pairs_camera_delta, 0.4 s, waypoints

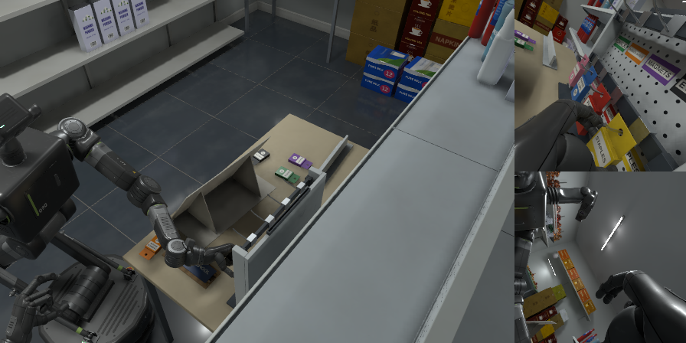R -491 300 1005, 59 -27 76, -23 -96 -17, 63, tips 15 8 124, 24 86 125, 7 86 125, -10 40 66, -22 39 59. L -45 315 1313, 76 62 -17, -60 58 -56, 45, tips 15 -15 124, 23 -75 125, 6 -75 125, -10 -43 55, -22 -42 51. Base. Camera 1279, 0 -70 -71

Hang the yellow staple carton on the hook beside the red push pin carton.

R: position x=+0 y=+0 z=+0 grip=+1 thumb thumb_x=+0 thumb_y=+0 thumb_z=+0 index index_x=+0 index_y=+0 index_z=+0 middle middle_x=+0 middle_y=+0 middle_z=+0 ring ring_x=+0 ring_y=+0 ring_z=+0 little little_x=+1 little_y=+0 little_z=-1 | L: position x=+0 y=+1 z=+1 rotation rx=+0.6 ry=+0.9 rz=+0.4 grip=-15 thumb thumb_x=+0 thumb_y=-12 thumb_z=-2 index index_x=-1 index_y=+6 index_z=-1 middle middle_x=-1 middle_y=+6 middle_z=-2 ring ring_x=+0 ring_y=+0 ring_z=+0 little little_x=+1 little_y=+0 little_z=+1 | base forward=+0 left=+0 turn_left=+0.0
